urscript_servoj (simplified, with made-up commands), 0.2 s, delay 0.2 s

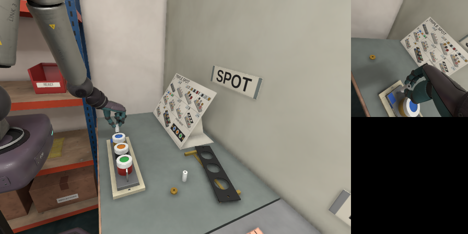R joints -3 25 33 141 29 -28 -31, 361 208 111, 6 5 -100, 88 47 8, 8, tips 14 36 124, 24 59 125, 6 59 125, -10 42 56, -22 42 51. Torso joints 701. Base. Camera 320 -479 472, 40 81 -43, 91 -40 7
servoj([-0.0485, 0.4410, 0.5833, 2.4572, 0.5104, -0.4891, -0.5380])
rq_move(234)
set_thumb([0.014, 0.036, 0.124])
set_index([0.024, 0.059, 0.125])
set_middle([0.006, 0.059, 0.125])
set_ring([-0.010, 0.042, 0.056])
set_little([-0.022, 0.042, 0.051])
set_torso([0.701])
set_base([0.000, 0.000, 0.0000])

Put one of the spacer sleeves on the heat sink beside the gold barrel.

servoj([-0.0415, 0.4591, 0.5826, 2.4577, 0.4930, -0.5038, -0.5334])
rq_move(255)
set_thumb([0.016, 0.046, 0.120])
set_index([0.023, 0.053, 0.123])
set_middle([0.006, 0.054, 0.123])
set_ring([-0.011, 0.042, 0.056])
set_little([-0.022, 0.042, 0.050])
set_base([0.000, 0.000, 0.0001])
